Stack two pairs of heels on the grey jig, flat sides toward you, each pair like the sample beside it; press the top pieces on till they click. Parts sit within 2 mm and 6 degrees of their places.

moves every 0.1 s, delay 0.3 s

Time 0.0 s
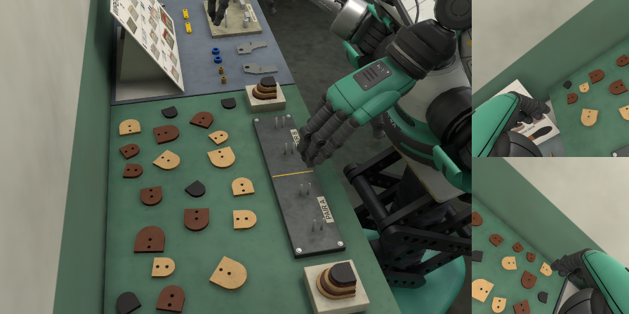C545 R498609462500600501404501473096t515488623i521606624m504606625r487607622l472604602e525617532 L533611369500600500596500527096t515512623i521394624m504394625r487393622l472396602e596624333

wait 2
Li501500500r500511501l500502501
Li502500500m501500500r500542494l502524507
Li502500500m502500500r502563467l506554496
Lr503549448l507560468
Lr502521458l505536455
Ll501510466
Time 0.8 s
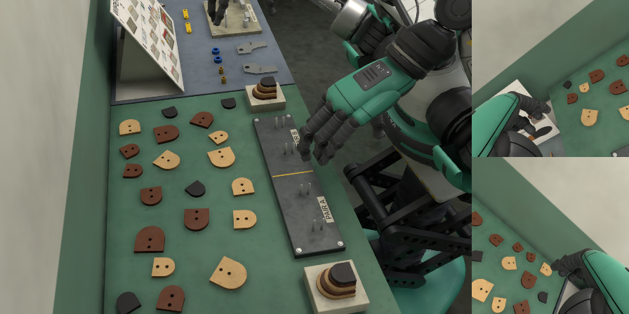C545 R498609462500600501404501474096t515488623i521606624m504606625r487607622l472604602e525617532 L533611369500600500596500527096t515512623i523395624m505394625r487425619l473413608e596624333

hold
Li500502501r500499495l500499495
L498503504t500494501i500509501m500506500r500499496l501499497
L494508509t500489501i500514501m500512500e502496501
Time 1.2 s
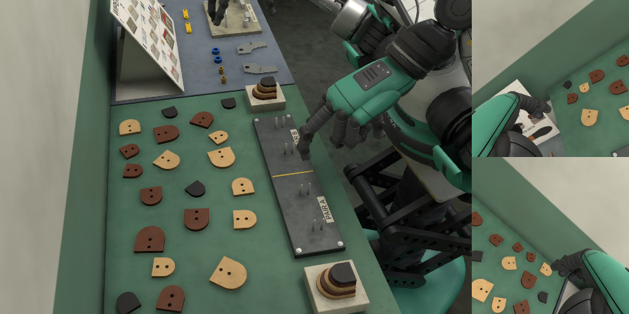C545 R498609462500600501404501474096t515488623i521606624m504606625r487607622l472604602e525617532 L533611369500600500596500527096t515512623i523394624m506394625r490461570l478462564e596624333

L487516519500499500500t500491501m500512500e503493502
L482524528t500494500i501503500m500505500e498494503
L475532537500499501500t500498500e485498506
L471537542500499501500t500494501i500502500m500502500r500500498l500500498e476500509
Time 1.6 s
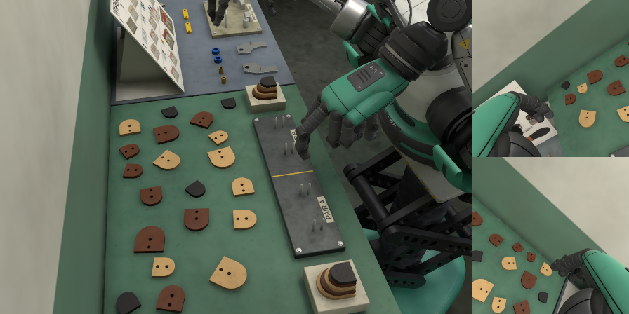C545 R498610462500600501404501474096t515488623i521606624m504606625r487607622l472604602e525617532 L531613371500600500596500527084t515504624i523407626m506403625r490460566l479461560e596623333

L469540545500498500500t500497500i500501500r500500499l500500499e469500513
L469540546t500496500e467501515
L470540546500498501500t500496500i500501500m500502500r500499498l500499498e465501519
L470541546t500501500i500499500m500501500r500500501l500500501e464503522
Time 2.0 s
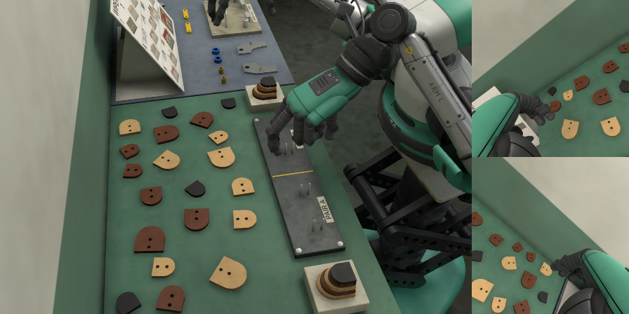C545 R498610462500600501404501474096t515488623i521606624m504606625r487607622l472604602e525617532 L521627387500600499596500529075t515498625i524409626m506407625r490460565l479461559e591622335

L469541546500499501500e463504526
L469541546500498501500i500499500e463507528
L469540546e464507532
L469540546501499501500e467507535
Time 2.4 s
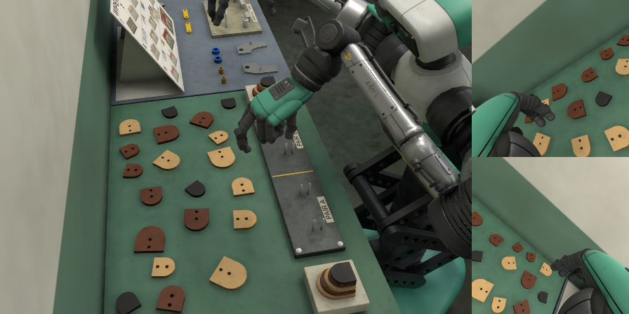C545 R498610462500600501404501474096t515488623i521606624m504606625r487607622l472604602e525617532 L508644406500600499595500531072t515496625i524409626m506409625r490460565l479461559e576622343

L470541545501498501500e467513538
L470542544e470515539
L474543538500499501500e475519535
L480542529500499501500e480523529
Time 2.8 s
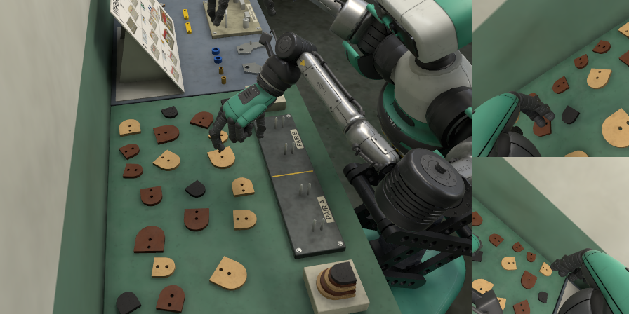C545 R498610462500600501404501474096t515488623i521606624m504606625r487607622l472604602e525617532 L495661425500600499594500533074t515497625i524408626m506409625r490460566l478461560e561624357

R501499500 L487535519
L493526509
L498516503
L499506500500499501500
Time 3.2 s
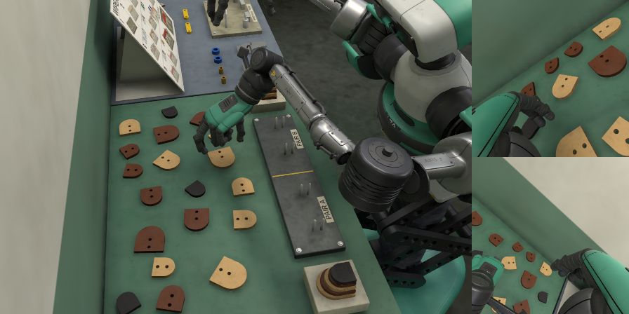C545 R498610462501600501404501474096t515488623i521606624m504606625r487607622l472604602e525617532 L485680440500600499594501534074t515497625i524408626m506409625r490460566l478461560e549634373

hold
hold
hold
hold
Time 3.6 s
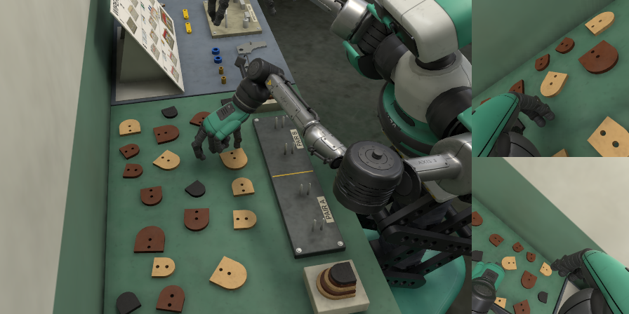C545 R498609462500600501404501473096t515488623i521606624m504606625r487607622l472604602e525617532 L484685441499600499594501535074t515497625i524408626m506409625r490460566l478461560e548636374

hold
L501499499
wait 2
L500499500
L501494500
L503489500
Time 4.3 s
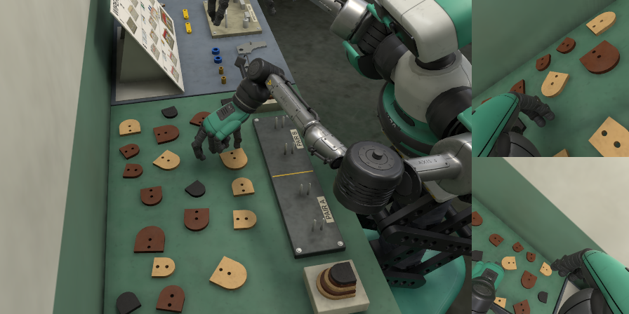C545 R498610462500600501404501474096t515488623i521606624m504606625r487607622l472604602e525617532 L484684440499600499594502535074t515497625i524408626m506409625r490460566l478461560e548636374

L511483498
L519482497
L520496497
L516514497e503503491
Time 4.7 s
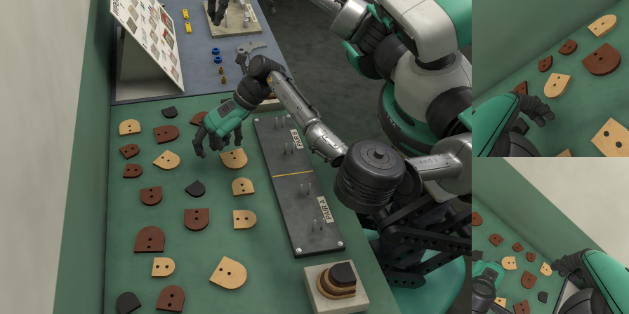C545 R498610462500600501404501474096t515488623i521606624m504606625r487607622l472604602e525617532 L485682440499600499594501535074t515497625i524408626m506409625r490460566l478461560e549635374

L509520498
L503515499
L501507500
hold
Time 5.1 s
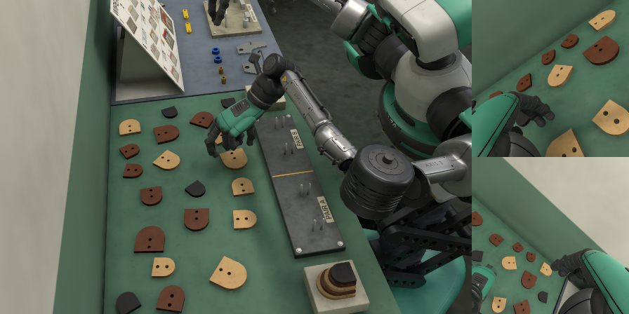C545 R499610462500600501404501474096t515488623i521606624m504606625r487607622l472604602e525617532 L492682439499600499594502535074t515497625i524408626m506409625r490460566l478461560e550634370

hold
hold
L500502501500501499500
L500504502
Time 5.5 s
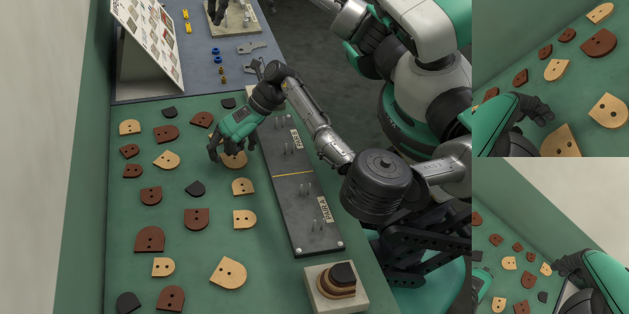C545 R498609462500600501404501474096t515488623i521606624m504606625r487607622l472604602e525617532 L493685439499600499594501535074t515497625i524408626m506409625r490460566l478461560e550636369

L500506502
L500507500
L500508500
L500507500
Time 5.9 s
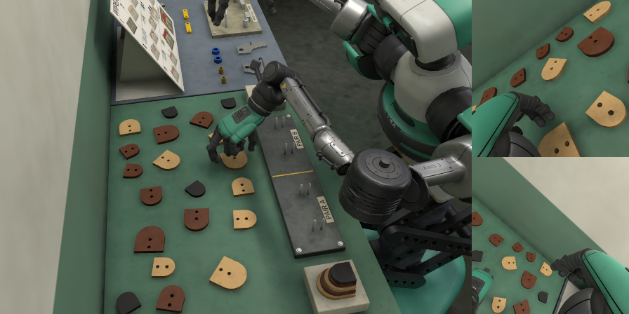C545 R498610462500600501404501474096t515488623i521606624m504606625r487607622l472604602e525617532 L493686439500600499594501534074t515497625i524408626m506409625r490460566l478461560e550636369

L500504500
hold
Lm501499500
hold
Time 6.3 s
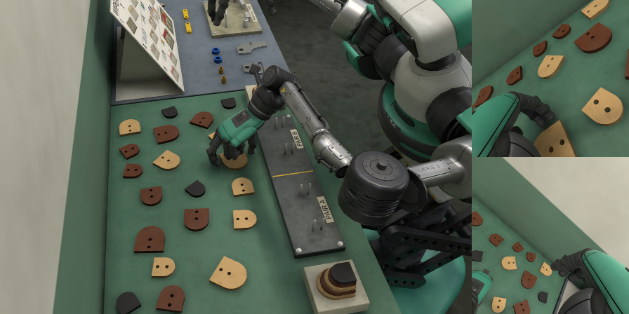C545 R498609462500600501404501474096t515488623i521606624m504606625r487607622l472604602e525617532 L493689440500600499594501534074t515498625i524408626m506409625r490460566l478461560e550638370

Lt500498500i500502500m501503500
L500503500t500496500i500504500m500505500
L500504500
Lt500495500i500504500m500505500
Li500504500m500505500
Lt500494500i500504500m500505500
Li500504500m500505500
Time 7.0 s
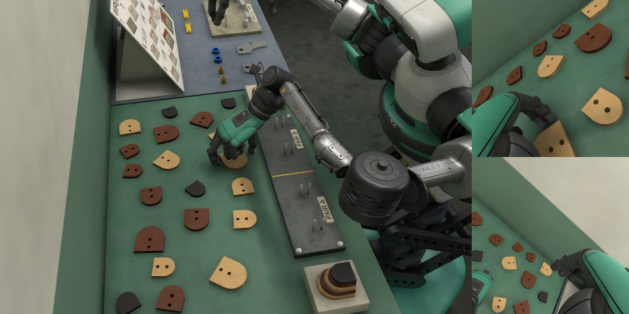C545 R499609462500600501404500474096t515488623i521606624m504606625r487607622l472604602e525617532 L493689440500600499594501534071t515498624i524412626m506412625r490460566l478461560e550638370

Lt500494500i500504500m500505500
Lt500493500i500505500m500505500
Lm500505500
Lt501493500i500505500m500505500
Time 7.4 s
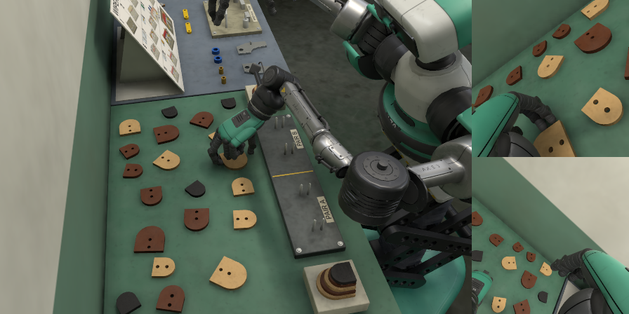C545 R499610462500600501404501474096t515488623i521606624m504606625r487607622l472604602e525617532 L493689440500600499594501534066t515496624i524414625m506417625r490460566l478461560e550638370

Lt501493500i500505500m500504500
Lm500504500
Lt500498500i500505500m500499500
Li500505500
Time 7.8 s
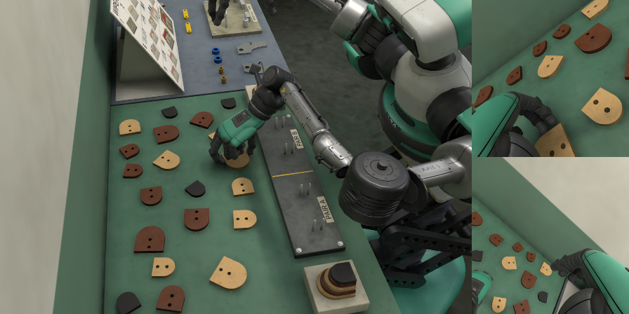C545 R499609462500600501404501474096t515488623i521606624m504606625r487607622l472604602e525617532 L493689440500600499594501534060t515494624i524417625m506422625r490460566l478461560e550638370

Li500505500
Rr500499500
Ri501500500m501500500r500480501l501492504 Li499505500
Ri502500500m502500500r501448487l503463506 Li499505500
Ri502500500r502439457l507439486 Li499505500
Rr502461448l506449460 Li500505500
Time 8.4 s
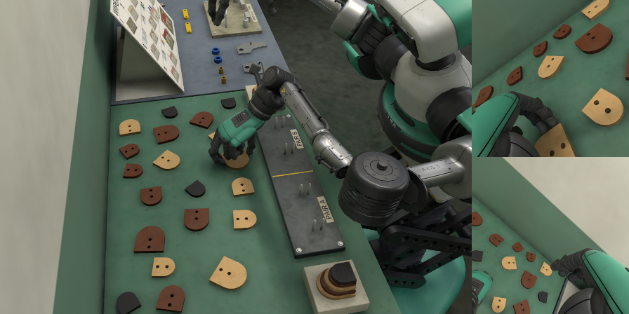C545 R499609462500600501404501474096t515488623i521606624m504606625r487600622l472602603e525617532 L492689440499600499594501534059t515494624i524420626m506421625r490460566l478461560e550638370

Rr502488463l504476457
Rr501499489l500496474 Li500505500
Rr500500498l500501490 Li500506500
R499501500t500502501i500494501m500497500r500500497l500501495 L501503500t500494501i499502500m500501500
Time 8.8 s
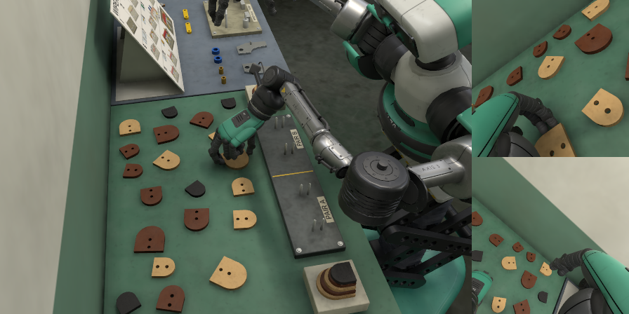C545 R499609462500600501404501474096t515488623i523605624m506606625r490540575l479539578e525617532 L492689440499600499594501534059t515494624i524421626m507421625r490460566l478461560e550638370

R495506500500504500500t500508501i500489501m500492500e502498503 L501498500t501491501i499503500m500502500r500500498l500500498
R490513500500509500500t500511501i500488500m500488500e505496507 L502492499499501499500i499503499r500500497l501500497
R482523500500515500500t500507501i501495500m500489500e508493509 L503481497500504500500t500494500i500504499m500503500r500500497
R476533499500521500500t500505500i501497500m500495500e508493508 L507473495500509500500r500500497l501499497
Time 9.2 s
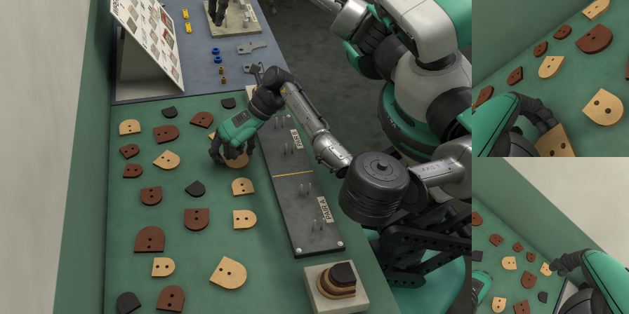C545 R498610462500600501403500474096t515489623i523601625m506604625r490540568l479539560e525617532 L493689440499600499594501534057t515493624i524421626m507421625r490460566l478461560e550638370

R470540499500526500500i500498500m501500500e508489503 L515472489500519500500
R466545499500529501500t500505500i500496500m501500500r500500498l500500498e504490496 L521476482500529500500
R464548499500531501500t499500500i500499500r500500499l501500500e499492488 L527484476501536499500r500499498
R464549499500531501500t500501500i500501500m500498500e493497481 L530489474501540499500
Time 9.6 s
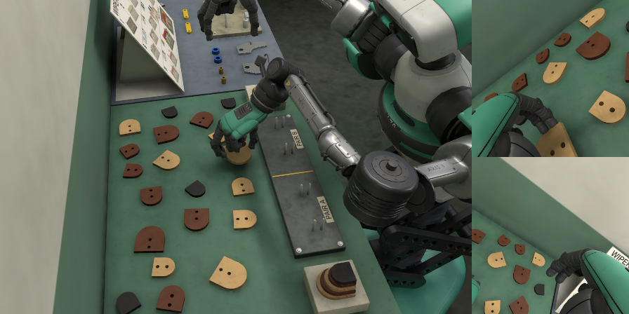C545 R490621462501600501400501498078t515500625i524592625m506593625r490540566l478539560e528615535 L495681438499600499597501526056t515492625i524421625m507421625r490460562l479460556e551635367

R464548499500531501500r500500501l500500501e491497475 L531491474501542499500
R464549499500531500500t500501500e488501469 L532491475500543499500
R464548499501531500500e486507465 L532491475501543499500
R464549499501531500500e485511460 L532492475501543499500
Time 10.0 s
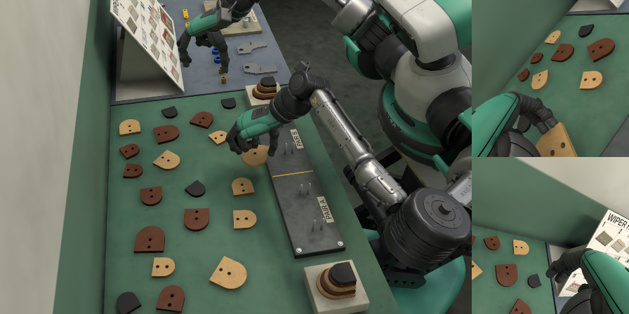C545 R475641462501600501409500541075t515502624i524591625m507592625r490540565l479539559e528612531 L506674429500600500596500474056t515492625i524421625m507421625r490459560l479460555e565636348

R464549499501530501500e485516457 L531493474501542499500
R465548499500529501500e486522456 L530494475501541499500
R471547499500525500500e486529459 L527499478501537498500
R478542499500520500500 L522503482501531498500
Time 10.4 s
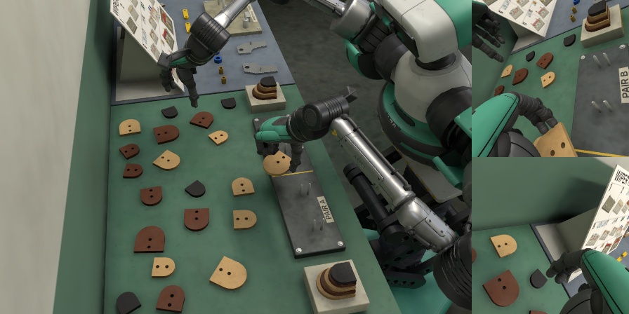C545 R460661462501600501436500577074t515502624i524591625m507592625r490540566l478539559e522614516 L519671419500600500564500423056t515492625i524422625m507421625r490459560l479460555e581642335

R487533500500512501500 L515509489500521498500
R494523500500506501500 L508512494500512499500
R498511500 L504508498
L502503500500501499500
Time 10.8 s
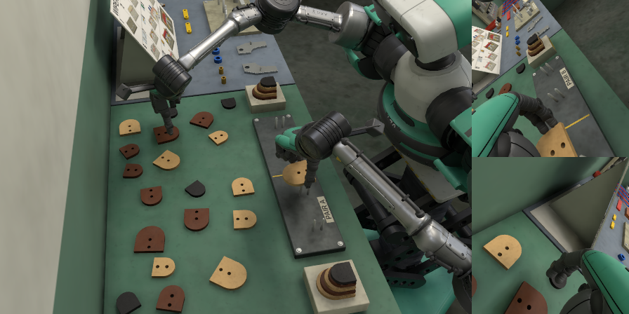C545 R449679462502600502465499594074t515502624i524591625m507592625r490540566l478539559e517625500 L530671410501600501521501402056t515492625i524422625m507421625r490459560l479460555e589646331

hold
hold
hold
hold
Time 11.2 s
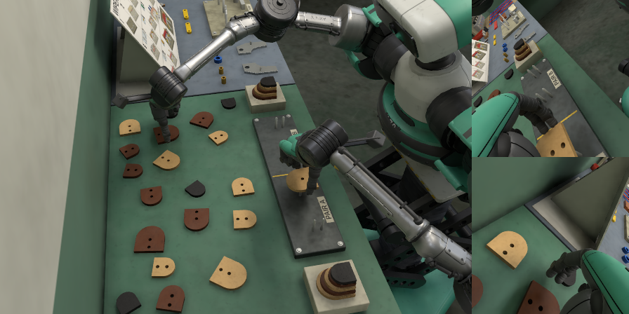C545 R448684462501600502468499595074t515502624i524591625m507592625r490540566l478539559e516629497 L531673409502600501514501401056t515492625i524422625m507421625r490459560l479460555e589648331

R500504500 L500501498500500503500
R499508500 L500502497501500505500
R499510500501499500500 L500502498
R500508500 L500502499
R500507500 L500504500
R500506501 L500507500
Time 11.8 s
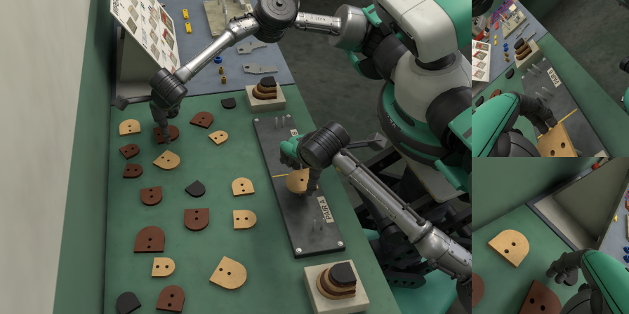C545 R447685462501600502468499595074t515502624i524591625m507592625r490540566l478539559e516629497 L531674409499600502515502401056t515492625i524422625m507421625r490459560l479460555e591649330

R501504500 L500512500
R501504500500500500500 L500516500
L500517500
L499516500500499501500
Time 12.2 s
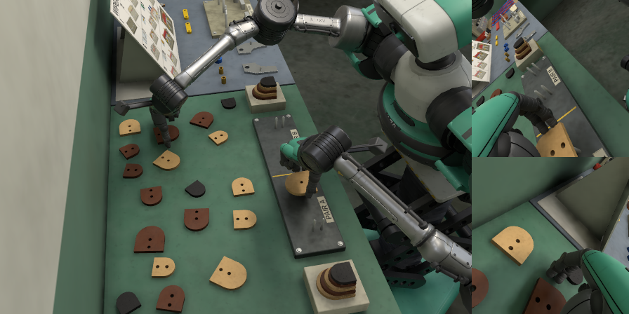C545 R447688462500600502467498594075t515502624i524591625m507592625r490540566l478539559e516631497 L531676408498600502514502401056t515492625i524422625m507421625r490459560l479460555e592649330

L499512500
Rt500501500 L500507500
Rm499500500 L500503500
hold
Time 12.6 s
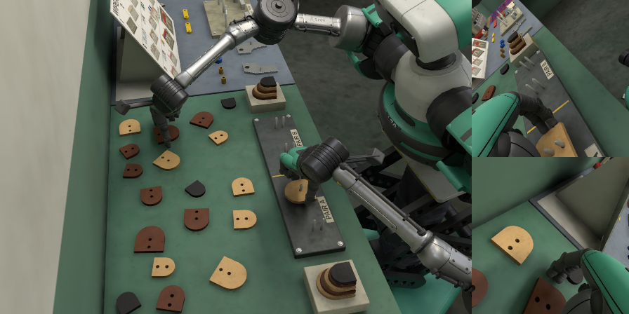C545 R447688462500600502467498594075t515502624i524591625m507592625r490540566l478539559e516631497 L531682408497600502515502401056t515492625i524422625m507421625r490459560l479460555e593652329

hold
Rt500506500i500494500m500495500
hold
Ri500494500
Rt500507500i500495500m500495500
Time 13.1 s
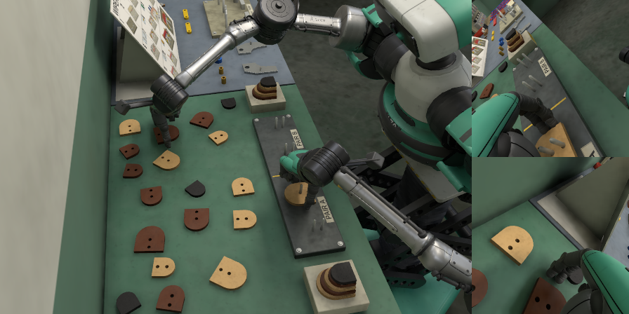C545 R447688462500600502467499594075t515502624i524591625m506592625r490540566l478539559e516631497 L531684408497600502515502401056t515492625i524422625m507421625r490459560l479460555e594652329

Ri500495500m500495500
Rt500507500i500495500m500495500
Rt500507500i500495500m500495500
Rt500507500i500495500m500495500
